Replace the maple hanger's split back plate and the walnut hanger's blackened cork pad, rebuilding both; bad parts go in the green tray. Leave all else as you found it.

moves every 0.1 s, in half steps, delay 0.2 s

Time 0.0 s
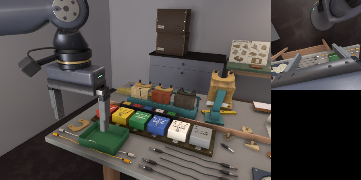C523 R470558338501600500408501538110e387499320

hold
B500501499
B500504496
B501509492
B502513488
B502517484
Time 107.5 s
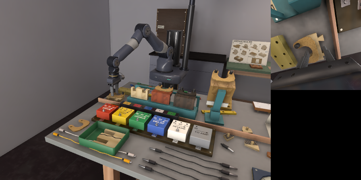C523 R464638551500600500456500410048e513532602

R501510502
hold
hold
R501500502500500500474
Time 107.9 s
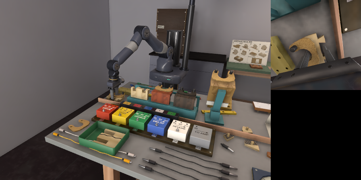C523 R464641551500600500456500410048e512534602

hold
hold
hold
hold
hold
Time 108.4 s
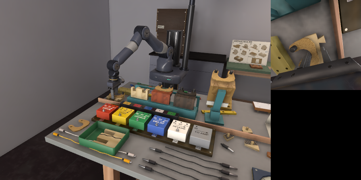C523 R464642551500600500456500410035e512534601

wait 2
R501486502
R504470501
R513446496
R525424492504500499500
R534412489506500498500
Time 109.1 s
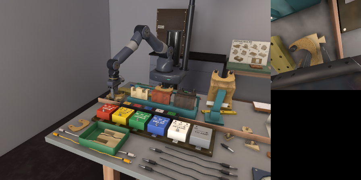C523 R464639551500600500456500410035e512532602

R542406486506500498500
R544408487506500498500
R545408485505500496500
R551418483505500496500
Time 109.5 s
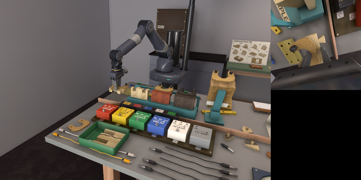C523 R472619548501600504456504410035e522521604

R561430480507500496500
R576458474509500495500
R587484471511500494500
R595496468511500494500
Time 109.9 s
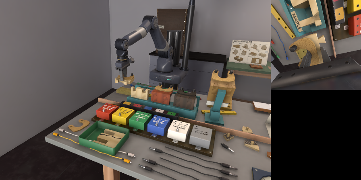C523 R484602544504600508456509411035e529516604

R591500469511500494500
R580500473511498494500
R563500481509500495500
R544504487505500496500
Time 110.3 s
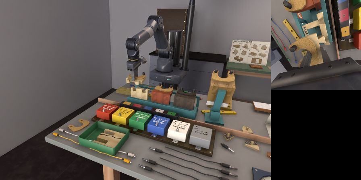C523 R504602536508598517457518412035e537518598

R523504494
R510502499
hold
hold
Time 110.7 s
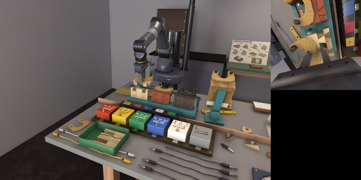C523 R512603533510598520457522412035e539519596

hold
hold
hold
R497498503
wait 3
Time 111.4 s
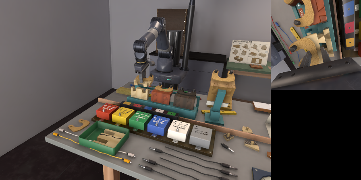C523 R512603533510598520457522412035e539519596

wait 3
R491502486
R485506469500498500500
R487510473
R494508487
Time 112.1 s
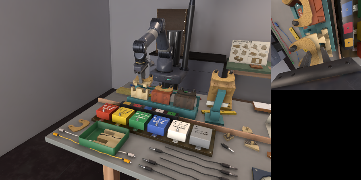C523 R510604530510598520458522412035e538523593

R497508497
R498508501
R501506504
R503502508
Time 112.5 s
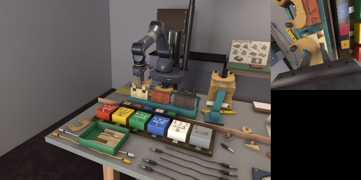C523 R509606528509598520458522412035e537526591

R503500509498500501500
R503500509494500502500
R503504509487500506500
R503504509482500508500
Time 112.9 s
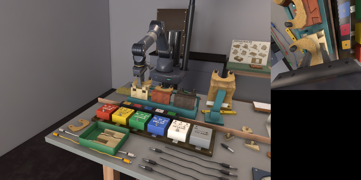C523 R510607529509598518458520411035e538523592

R501502508487500506500
hold
hold
R499498504500500500500
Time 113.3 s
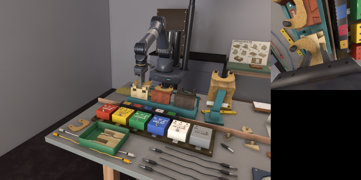C523 R510608530504600508458509410035e539518597

R502502506493500504500
R502506506485500507500
R501506504
R501508504498500501500
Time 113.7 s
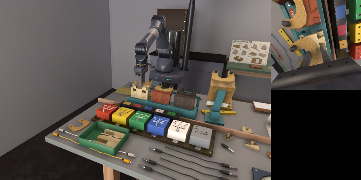C523 R510609530501600502458503409035e541515599

R501512502
R501510502
R501504502
hold
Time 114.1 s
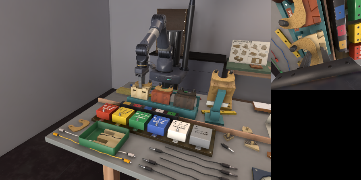C523 R510612530501600502458502409035e541515599

hold
R501500504500500500510
R501500504500500500508
hold
hold
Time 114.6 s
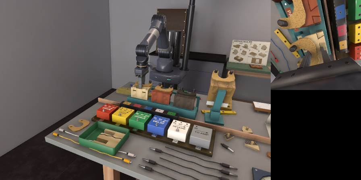C523 R510612530501600502458502409044e541515599

R498494501
R499486503498502501500
R502478506
R504476513498502501500
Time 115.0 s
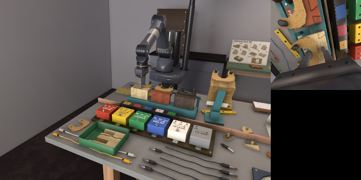C523 R510611530501600502457502410043e541515599

R510482522
R513490532498500501500
R515498531
R510510522
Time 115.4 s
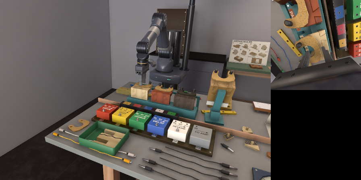C523 R512607533500600500456500410043e543510603

R504518511
R501516504
R501512504
hold
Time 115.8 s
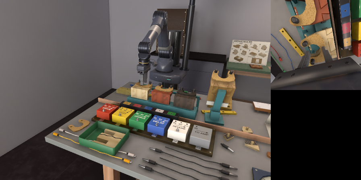C523 R514610537500600500456500410043e543509604

hold
R501494502
R501478502
R501458502
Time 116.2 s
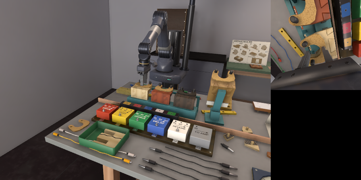C523 R514610537499600499456499410043e543509605

R504448501500498500486
R520458496500494500500
R533472491500488500500
R531488492500478500500
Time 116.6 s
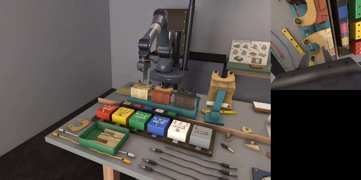C523 R514602536500600500457500409036e545506607

R527496491500470500500
R532498489500464500500
R540500488500464500500
R546500487500464500500
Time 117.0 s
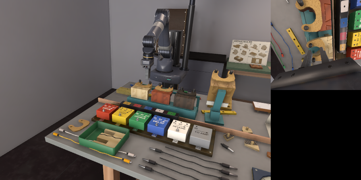C523 R521599534500600500475500403029e549506607

R546502487499464498500
R547502484499462498500
R545500485500464500500
R546500487500464500500
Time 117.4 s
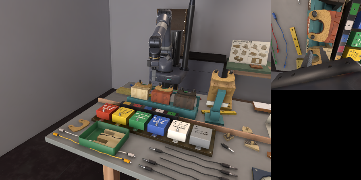C523 R531600530500600500503500400029e553507605

R548500486500464500500
R545500485500464500500
R545500485499464498500
R546500487499464498500
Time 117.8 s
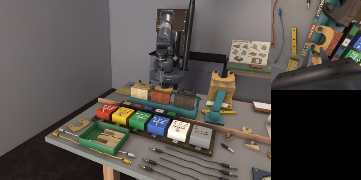C523 R542600526499600500530500405029e557508602

R548500486500462500500
R548500486498462501500
R545502485497464499500
R544500485499464498500
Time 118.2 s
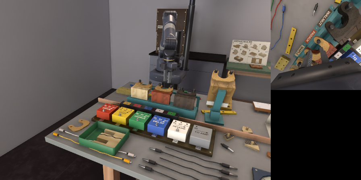C523 R552601522500600500556501417029e561509600

R545500485500464500500
R546500487500464500500
R544500487500466500500
R539500489499470498500
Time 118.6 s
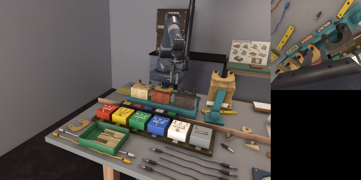C523 R563601519500600500577500436029e566511597

R531500492499474498500
R520500496500482500500
R511498496500490500500
R504498501
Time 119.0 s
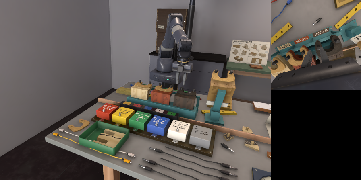C523 R571602516500600500589500454029e569513595

hold
hold
hold
hold
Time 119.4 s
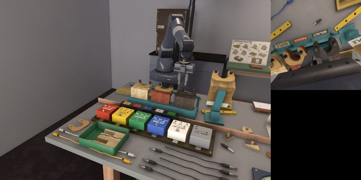C523 R572602515500600500590500456029e569513595

R499498503
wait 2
R499506503
R499514503
R499524503
R499530503
R499526503
R498514501
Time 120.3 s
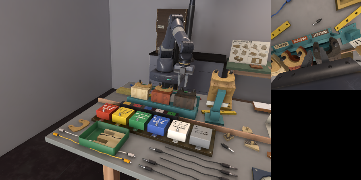C523 R572606515500600500590500456029e569515593

hold
R499500503
R499498503498500501479
hold
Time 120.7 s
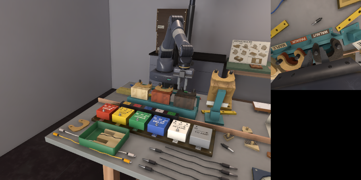C523 R572609515500600500590500456029e569516593

hold
hold
hold
hold
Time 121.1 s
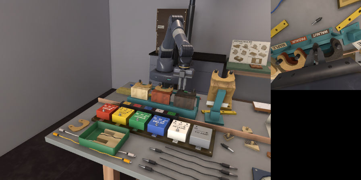C523 R572609515500600500590500456014e569516593

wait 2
R499494503504500499500
R498490501508500497500
R497486497511500496500
R497482497513500496500
R497480497511500496500
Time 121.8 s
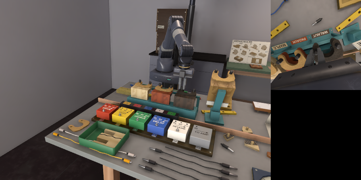C523 R572608515501600503590500456014e569517592

R497480499506500498500
R498476501502500499500
R498470501
R497470503
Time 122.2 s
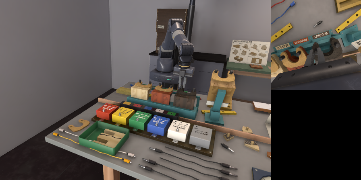C523 R571604514503599511590502456014e568520589

R499478503
R499488503
hold
hold
